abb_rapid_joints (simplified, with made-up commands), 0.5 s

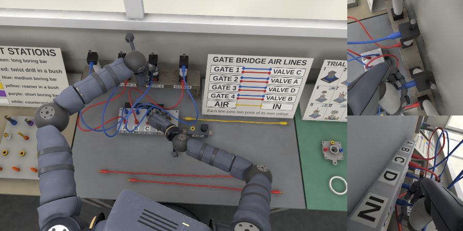R joints 44 23 -80 91 -20 -29 3, 593 45 57, 91 0 -42, 3 100 6, 7, tips 18 32 107, 18 63 108, 6 44 74, -10 40 66, -21 39 60. L joints 93 21 -96 70 -95 72 -20, 689 62 226, 42 -63 -65, 7 -70 71, 0, tips 15 -38 105, 19 -55 108, 7 -45 62, -10 -43 56, -22 -42 51. Torso joints 742. Base. Camera 82 -48 1191, 40 2 -92, 5 -100 0
T_ROB_R: MoveAbsJ [44.3,22.8,-79.8,90.6,-20.2,-28.8,3.0], v10, fine, tool0;
T_ROB_R: g_MoveTo 6.7;
T_ROB_R: Set_thumb [17.6,31.6,106.7];
T_ROB_R: Set_index [17.8,62.7,107.9];
T_ROB_R: Set_middle [6.3,43.8,73.9];
T_ROB_R: Set_ring [-10.0,40.0,66.2];
T_ROB_R: Set_little [-21.1,39.0,59.7];
T_ROB_L: MoveAbsJ [93.3,21.0,-95.9,69.9,-95.4,71.9,-19.9], v10, fine, tool0;
T_ROB_L: g_MoveTo 0.0;
T_ROB_L: Set_thumb [15.4,-38.2,105.3];
T_ROB_L: Set_index [18.7,-54.9,108.0];
T_ROB_L: Set_middle [6.7,-45.0,62.5];
T_ROB_L: Set_ring [-10.1,-42.7,55.6];
T_ROB_L: Set_little [-21.9,-41.7,50.6];
Set_torso [742.0];
Set_base [0.0,0.0,0.0];

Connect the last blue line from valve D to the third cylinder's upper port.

T_ROB_R: MoveAbsJ [44.4,22.7,-79.9,90.5,-20.1,-28.9,2.9], v10, fine, tool0;
T_ROB_R: g_MoveTo 6.8;
T_ROB_R: Set_thumb [18.1,31.5,106.2];
T_ROB_R: Set_index [17.2,62.8,107.5];
T_ROB_R: Set_middle [6.5,43.9,73.9];
T_ROB_R: Set_ring [-10.0,40.1,65.5];
T_ROB_R: Set_little [-20.9,39.3,59.9];
T_ROB_L: MoveAbsJ [93.5,22.2,-95.9,71.9,-96.0,71.7,-18.9], v20, fine, tool0;
T_ROB_L: Set_thumb [20.6,-56.5,93.5];
T_ROB_L: Set_index [23.7,-34.9,94.2];
T_ROB_L: Set_middle [6.7,-44.8,62.9];
T_ROB_L: Set_ring [-10.6,-42.2,56.2];
T_ROB_L: Set_little [-21.2,-40.9,51.2];
Set_base [0.4,0.0,0.0];
